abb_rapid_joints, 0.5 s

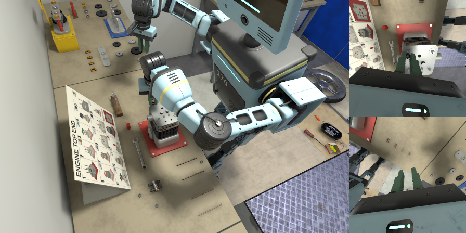R joints 118 66 -78 116 -76 107 8, 397 -328 282, 0 0 -100, 71 -71 -1, 21. L joints 113 6 -81 85 -86 99 154, 457 -38 234, 0 -1 -100, -96 27 0, 12. Torso joints 468. Base. Camera 653 502 920, -30 -51 -81, -91 40 8
T_ROB_R: MoveAbsJ [118.4,65.9,-77.5,116.4,-75.9,107.2,8.1], vmax, fine, tool0;
T_ROB_R: g_MoveTo 21.0;
T_ROB_L: MoveAbsJ [112.9,5.7,-81.0,84.8,-86.2,99.3,154.1], vmax, fine, tool0;
T_ROB_L: g_MoveTo 12.1;
Set_torso [468.0];
Set_base [0.0,0.0,0.0];

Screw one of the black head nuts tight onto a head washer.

T_ROB_L: MoveAbsJ [112.2,6.2,-81.5,85.7,-86.7,98.7,154.3], vmax, fine, tool0;
T_ROB_L: g_MoveTo 0.0;
